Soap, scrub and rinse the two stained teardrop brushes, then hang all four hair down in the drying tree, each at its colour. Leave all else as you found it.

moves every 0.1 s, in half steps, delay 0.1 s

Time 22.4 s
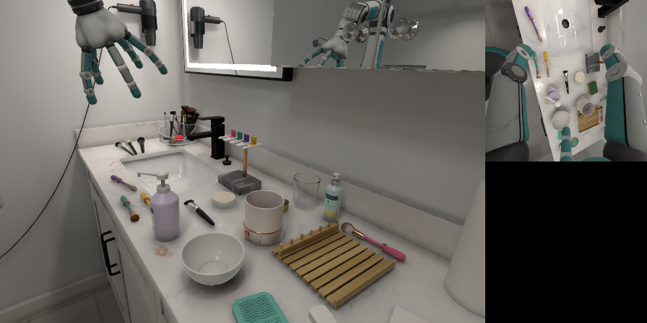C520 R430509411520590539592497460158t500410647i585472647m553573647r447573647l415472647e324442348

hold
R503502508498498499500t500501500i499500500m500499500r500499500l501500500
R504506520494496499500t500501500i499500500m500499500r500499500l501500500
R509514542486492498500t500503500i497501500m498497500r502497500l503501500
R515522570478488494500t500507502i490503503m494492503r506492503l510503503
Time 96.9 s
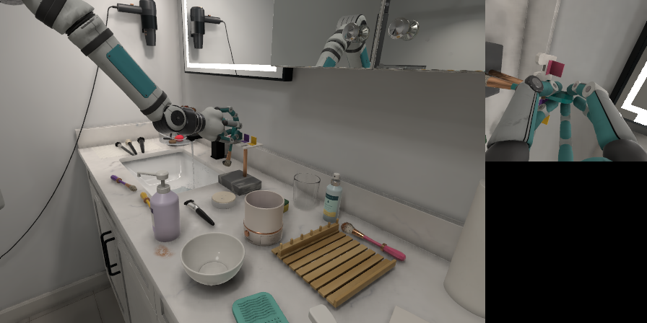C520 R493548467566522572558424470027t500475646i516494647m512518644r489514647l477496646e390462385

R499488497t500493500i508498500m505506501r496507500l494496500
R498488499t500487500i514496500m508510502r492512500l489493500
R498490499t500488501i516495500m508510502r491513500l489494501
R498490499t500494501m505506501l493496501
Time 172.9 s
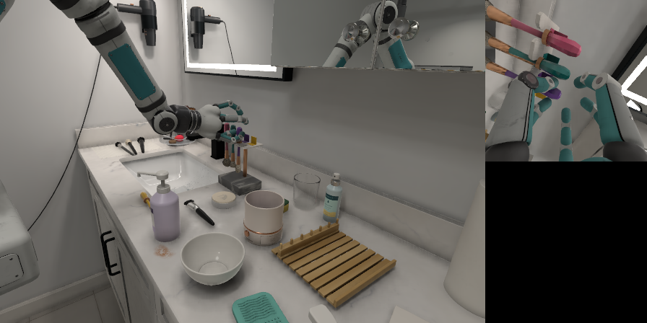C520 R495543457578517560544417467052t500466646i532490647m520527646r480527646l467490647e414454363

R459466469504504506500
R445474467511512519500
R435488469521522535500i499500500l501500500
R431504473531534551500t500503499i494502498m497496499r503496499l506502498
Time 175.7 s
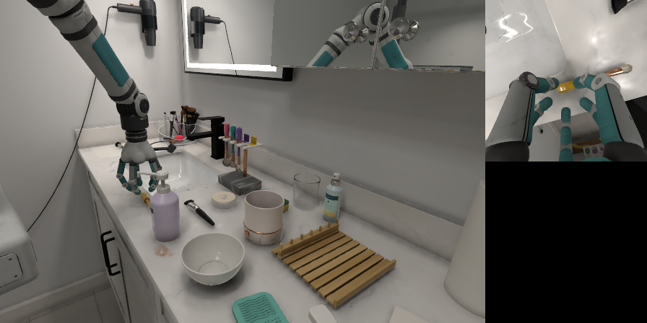C520 R422593437500600500439500421049t500468646i531490647m519527647r481526647l469490647e404456370

R499534497t500504501i495502500m497495500r504496500l505502500
R501522498r504496500
R501510498t500506500i495502500m497495500r503495500l505502500
Rt500506500i495502500m497495500r503495500l505502500
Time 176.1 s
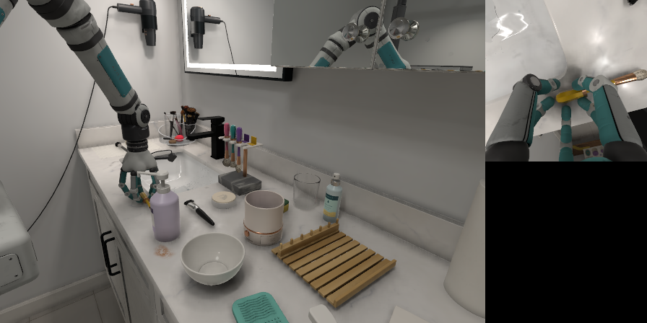C520 R422599437500600500439500421040t500472647i526492647m516522647r484522647l473491647e405458373

Rt500506500i495501500m497495500r503495500l505502500
Rt500506500i497501500m498497500r504495500l506502500
Rt500506499i500500499m500500499r504495499l501500499
Rt500506499m500500499r504495499l501500499
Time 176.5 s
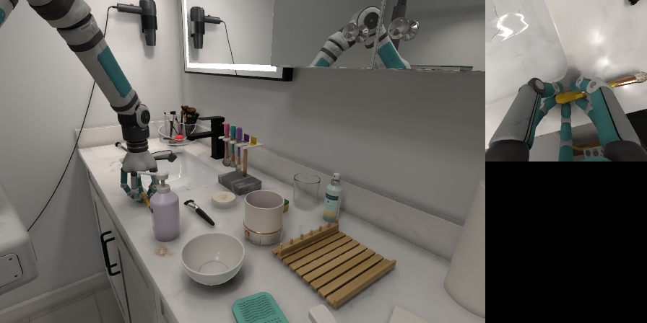C520 R422599437500600500439500421028t500480647i524492647m514520648r488517647l477493648e405458373

Rt500506500r503495500
Rr503496500
Rt500502499i497502499m497496498r502497498l504501498
Rt500507495i489504495m492489494r507490493l512504495
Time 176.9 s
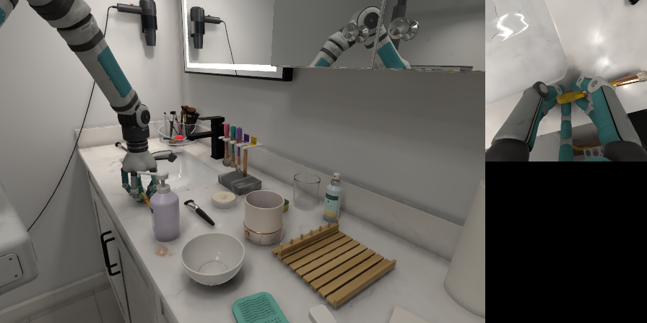C520 R422599437500600500439500421024t500483648i524492646m515521647r490514648l477493646e405458373

Rt500512491i482506490m488483489r511484487l519506490
R500496496t500514491i481507489m489483489r512482486l519506489
R504486497501502498500t500511494i488508494m495487494r508484490l514504493
R510474498501508494500t500508496i496509498m501490497r503486493l507502497
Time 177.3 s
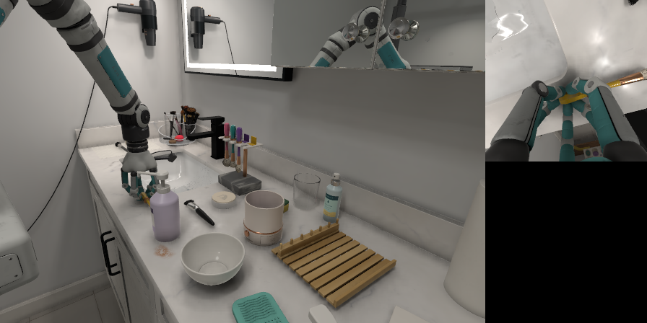C520 R422598437500600500438500421016t500486645i515489643m508517644r495513645l485495643e405458373

R528466498501522480500i499511499m501490497r502486493l504501499
R546466498502536468500i498512497m501489496l501500500
R555466500506542461500t500509495i496513496m501487495r504486492l502501499
R558466499510544461500t500511493i493514494m500484493r506484489l505502496
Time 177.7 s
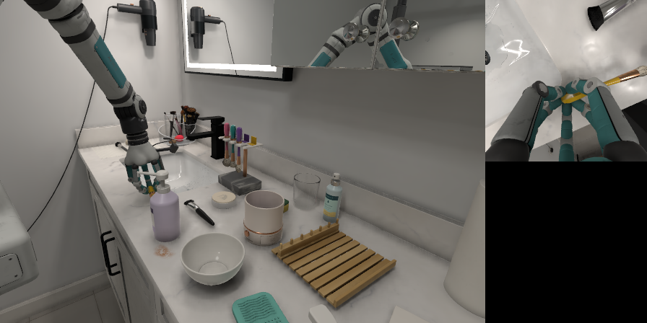C520 R431591437520598500423515438016t500486645i516489644m508518644r493512645l486495643e402455369

R560464500519544460500t500512493i492516493m499483492r507482488l507503496
R562460501524542459500m499482492r506482488
R561456503530540461500t500512493i492517493m500482492l506502497
R564452506534538461500r506481488
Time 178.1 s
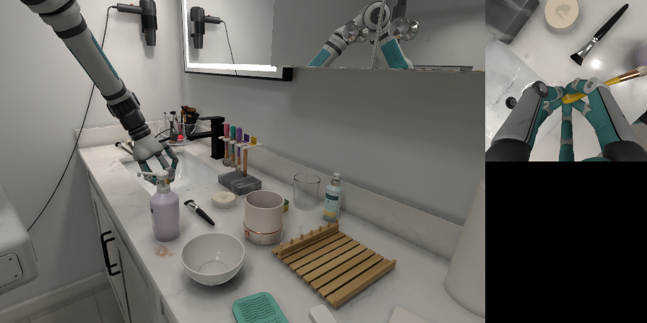C520 R445583438547588505417546469015t500486645i516490644m508517644r493512645l487496643e401453367

R565446507541536462500i492518493m501481492l505502497
R566442510546534464500
R566440510551530467500
R567442508555524469500i492519492m502480491r505480487
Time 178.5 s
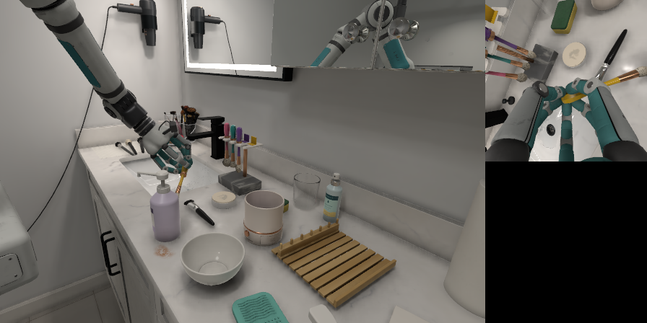C520 R460571441570570516429570508015t500486645i516490644m508517644r493512645l487496643e401451364

R568444506560518473500
R569448504561514479500m503479491
R569450500561508485500
R567452499562502490500r505480487l504502498
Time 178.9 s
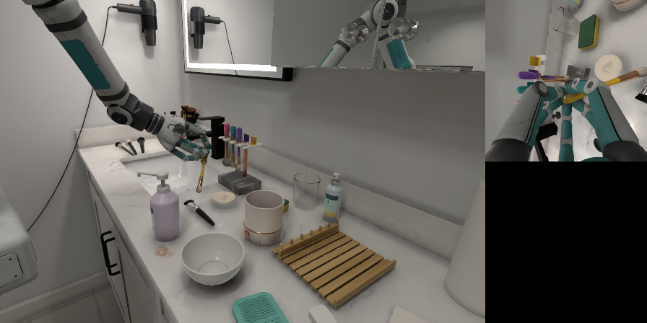C520 R475559443582547533442567546015t500486645i516490644m508517644r493511645l487496643e404450361

R566456496564498496500
R566458496564492502500
R561464494556490507500
R546474493542490509500
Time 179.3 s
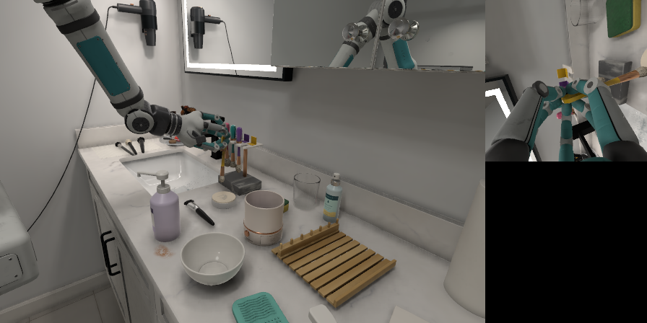C520 R489550443579528554439540568015t500486645i516490644m508517644r493511645l487496643e410450357

R527484495525492508500
R511492496512496503500t500513492r504479487l503502498
hold
hold
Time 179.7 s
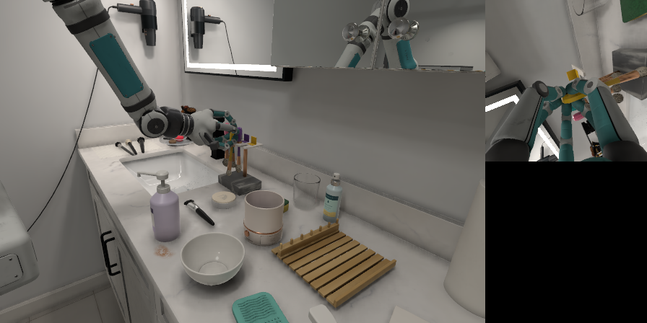C520 R492548443576525560436530570015t500486645i516490644m508517644r493511645l487496643e412450356

hold
R511496505
R523494513
R533494518
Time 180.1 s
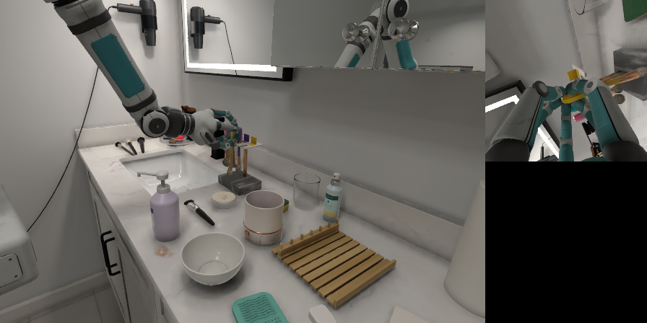C520 R495548445577525559436530570015t500486645i516490644m508517644r492511645l487496643e413450357

R536494522
R534498521
R529500518
R523504513r504478486l502502499
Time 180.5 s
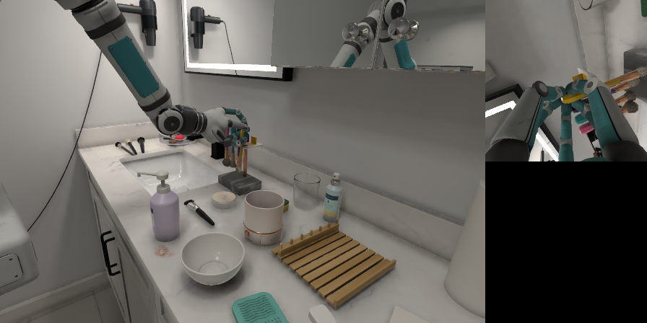C520 R502548450577525559436530570015t500486645i516490644m508517644r492511645l487496643e417453360

R514506509
R505504503
hold
R500498496
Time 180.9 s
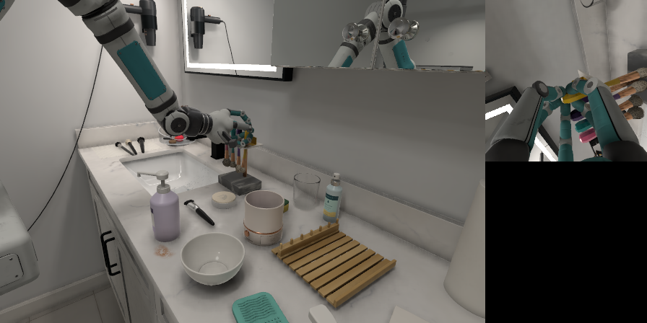C520 R504549452577525559436530570015t500486645i516490644m508517644r491510645l486496643e418454361

hold
Rt499511493i492511494m499486493r505484490l502501499
Rt500504498i498504498m500495498r501494497l501500500
R499494497t500499500i501500500m501500500r499500500l499500500
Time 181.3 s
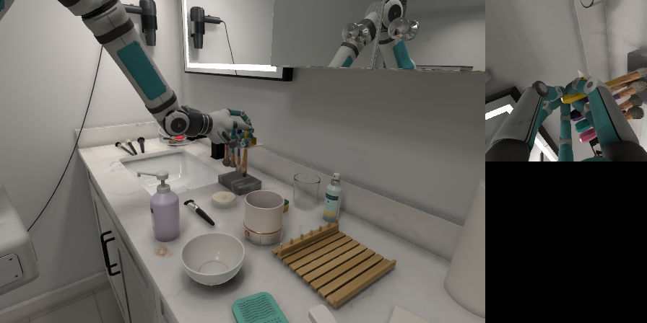C520 R504549452577525559436530570016t500486645i516490644m507518644r491511645l486495643e419454361

R499492497m501500500
R499490497t500499500i501501500m502500500r499500500l499500500
R501490498i501501500m501500500r500500499l499500500
R501490498499500497500t500497499i503500500m503502500r498502499l497499500
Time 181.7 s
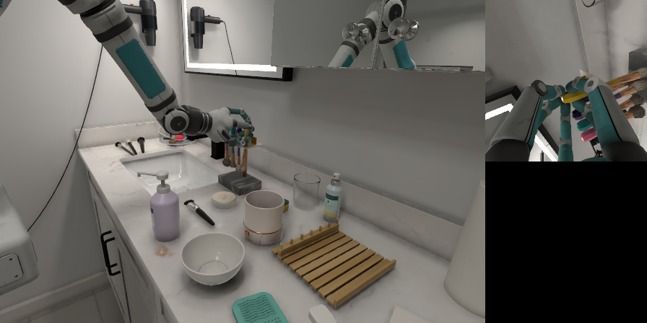C520 R504547452577525559436530570020t500484645i518488644m508520645r490512645l485495643e418454360

R500490496497500496500t500490500i509500501m507505500r494509500l492497501
R499490497t500487501i516499501m512509501r492513501l487496502
R499488497498498499500t500485502i517499502m513511502r491514502l484495503
R501490498t500489502i512499502m508508502r494510502l487496503
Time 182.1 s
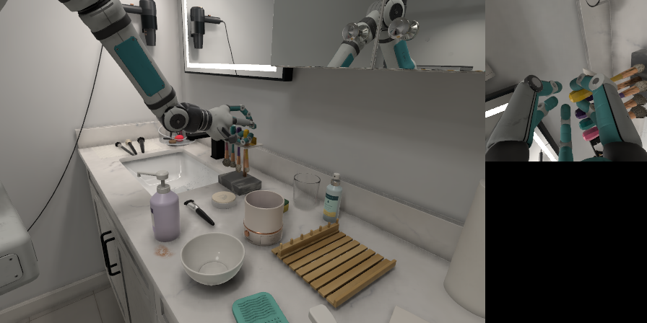C520 R504545452577524560436533569044t500471646i531488645m519527646r483523645l474491645e417453360

R502494496498500499500t500494500i505500501r496506501
Rt500497500i500501501l497499501
hold
Ri498501500
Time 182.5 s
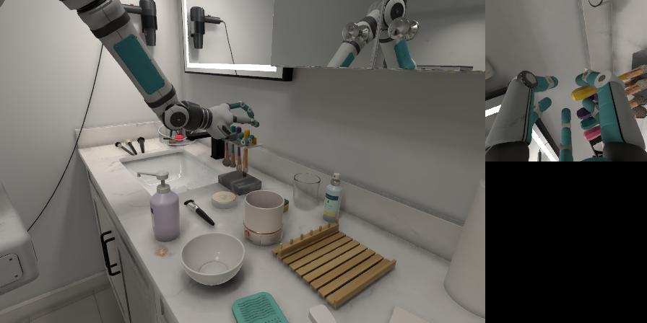C520 R504545452577525559436534569057t500465646i536488647m522531647r479528646l467489647e417453359

Ri498501500
R493490492
R486480487
R476470477
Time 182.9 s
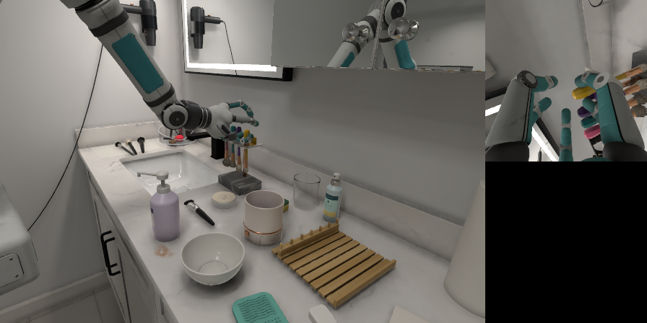C520 R502543451577525559436533569057t500464647i534489647m522531647r479528646l467489647e416452358

R467462471m500499500
R454464458494502508500
R440472444485506522500m499498500
R433480445479504525500
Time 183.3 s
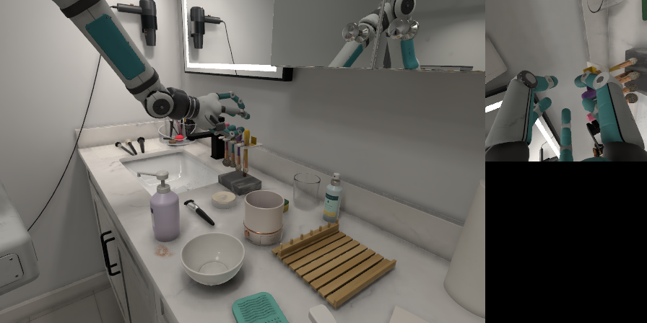C520 R493537442576533556435532569056t500464647i534489647m522530647r479528646l467489647e406445345

R436488458478502523500
R447494468481500522500
R465494472485498522500
R483492476490496520500
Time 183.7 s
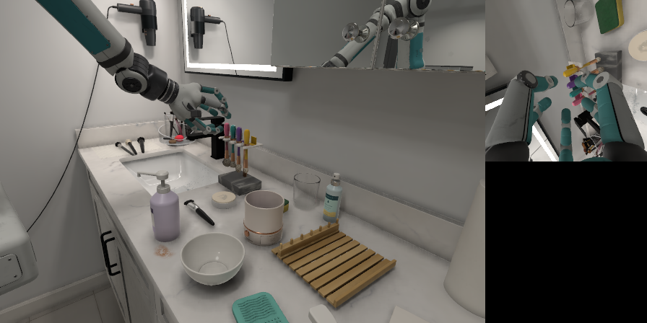C520 R481535435569552550430531564056t500464647i534489647m521529647r479528646l467489647e397441333

R495494487497496512500
hold
R501500498
hold
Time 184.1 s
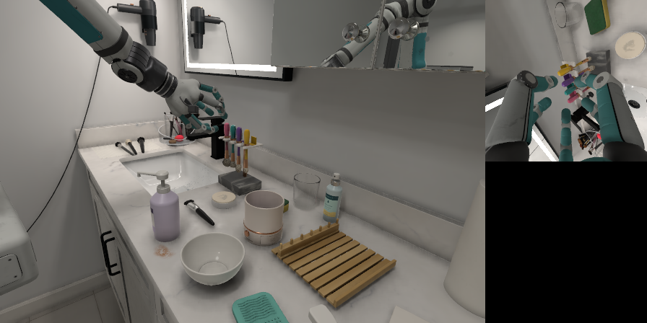C520 R480535433566556551427528563056t500464647i534489647m521529647r479528646l467489647e396441330

hold
hold
hold
hold
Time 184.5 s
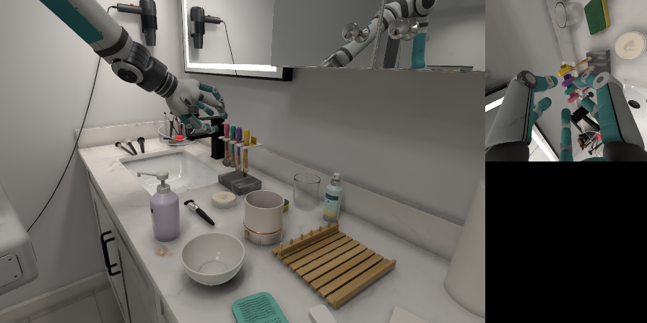C520 R480535433566556551427528563056t500464647i534489647m521529647r479528646l467489647e396441330

hold
hold
hold
hold
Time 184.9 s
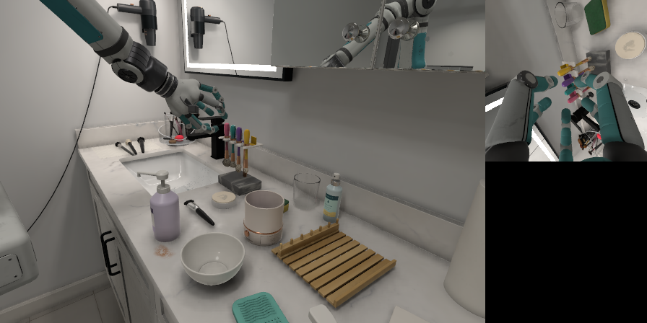C520 R480535433566556551427528563056t500464647i534489647m521529647r479528646l467489647e396441330

hold
hold
hold
hold
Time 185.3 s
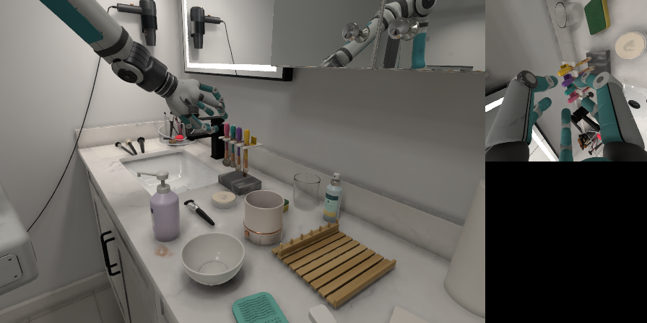C520 R480535433566556551427528563056t500464647i534489647m521529647r479528646l467489647e396441330

hold
hold
hold
hold
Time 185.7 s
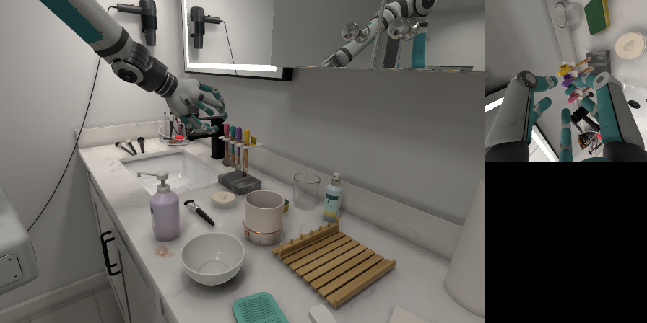C520 R480535433566556551427528563056t500464647i534489647m521529647r479528646l467489647e396441330

done
